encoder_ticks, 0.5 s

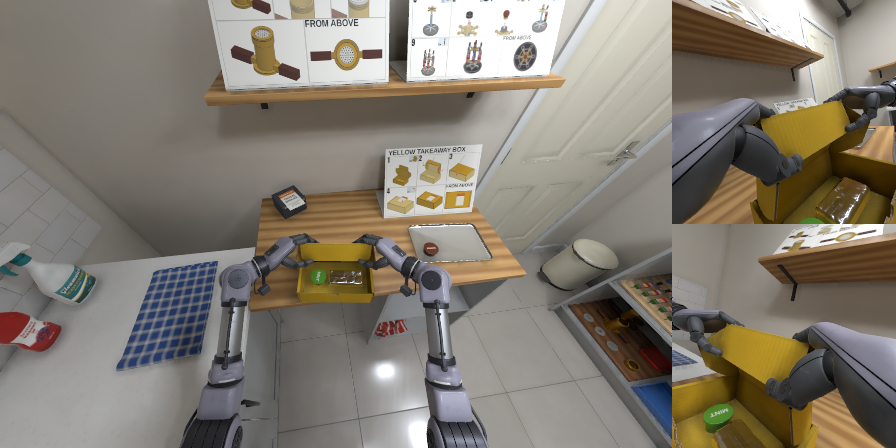R joints 20 1 96 62 -60 -27, 623 -80 168, 24 71 -66, 72 32 61, 38, tips 25 33 122, 24 90 125, 5 82 126, -13 74 122, -32 68 109. L joints 20 2 95 64 -61 -27, 623 84 168, 23 -71 -66, -72 33 -61, 38, tips 26 -33 122, 24 -90 125, 5 -82 126, -13 -75 122, -32 -68 110. Torso joints 653. Base. Head 0 50. Camera 241 0 769, 65 0 -76, 0 -100 0
2274,2063,3135,2759,1363,1742,38,25,33,122,24,90,125,5,82,126,-13,74,122,-32,68,109,2279,2074,3128,2776,1358,1738,38,26,-33,122,24,-90,125,5,-82,126,-13,-75,122,-32,-68,110,653,0,0,2048,2049,2617

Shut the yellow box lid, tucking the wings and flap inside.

2321,2055,3110,2689,1286,1949,19,16,34,122,22,66,124,5,70,125,-13,73,121,-32,68,109,2328,2067,3102,2707,1277,1943,19,16,-34,122,22,-66,124,5,-70,125,-13,-73,122,-33,-68,110,650,0,0,2048,2049,2617
